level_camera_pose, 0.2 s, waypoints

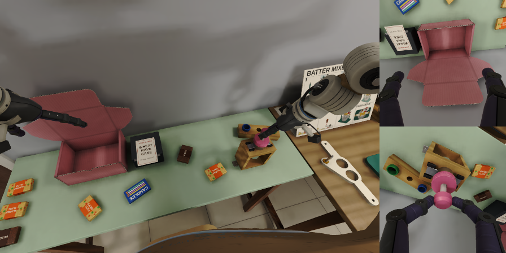R 259 482 346, -20 94 27, -81 -1 -59, 25, tips 0 -21 145, 0 21 146. L -350 359 268, -6 94 33, -98 0 -19, 126, tips 0 75 146, 0 -74 147. Base. Camera 692, 0 80 61, 100 0 0
R565620336480594527419499441025t500500500i500500500 L412590317494594533402500481126t500500500i500500500 B500500500

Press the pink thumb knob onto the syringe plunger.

R565620336480594528419500441010t500525489i500465482 L412590317494594533402500482126
